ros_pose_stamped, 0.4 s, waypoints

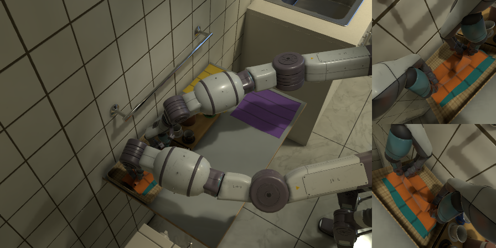R 929 230 57, -21 -3 -98, 97 9 -21, 0, tips 22 48 152, 30 67 154, 6 68 153. L 967 385 63, -19 10 -98, -85 49 21, 0, tips 22 -50 152, 29 -69 154, 6 -68 153. Base. Camera 507 987 1278, 24 -58 -78, -94 -35 -2
right_pose: {position: {x: 0.9289, y: 0.2298, z: 0.0566}, orientation: {x: -0.671, y: -0.734, z: 0.082, w: 0.068}}
right_gripper: {position: 0.0000}
right_thumb: {thumb_x: 0.0221, thumb_y: 0.0478, thumb_z: 0.1517}
right_index: {index_x: 0.0300, index_y: 0.0674, index_z: 0.1543}
right_middle: {middle_x: 0.0064, middle_y: 0.0683, middle_z: 0.1532}
left_pose: {position: {x: 0.9674, y: 0.3854, z: 0.0634}, orientation: {x: 0.496, y: -0.862, z: -0.091, w: 0.055}}
left_gripper: {position: 0.0000}
left_thumb: {thumb_x: 0.0217, thumb_y: -0.0501, thumb_z: 0.1517}
left_index: {index_x: 0.0295, index_y: -0.0691, index_z: 0.1544}
left_middle: {middle_x: 0.0061, middle_y: -0.0680, middle_z: 0.1532}
base: {forward: 0.0000, left: 0.0000, turn_left: 0.000}

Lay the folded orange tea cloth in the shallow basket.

right_pose: {position: {x: 0.9292, y: 0.2297, z: 0.0545}, orientation: {x: -0.671, y: -0.734, z: 0.082, w: 0.069}}
right_thumb: {thumb_x: 0.0228, thumb_y: 0.0562, thumb_z: 0.1488}
right_index: {index_x: 0.0299, index_y: 0.0617, index_z: 0.1518}
right_middle: {middle_x: 0.0056, middle_y: 0.0670, middle_z: 0.1523}
left_pose: {position: {x: 0.9674, y: 0.3852, z: 0.0612}, orientation: {x: 0.496, y: -0.862, z: -0.091, w: 0.055}}
left_thumb: {thumb_x: 0.0224, thumb_y: -0.0588, thumb_z: 0.1488}
left_index: {index_x: 0.0297, index_y: -0.0616, index_z: 0.1522}
left_middle: {middle_x: 0.0065, middle_y: -0.0670, middle_z: 0.1530}
base: {forward: 0.0000, left: -0.0001, turn_left: 0.000}
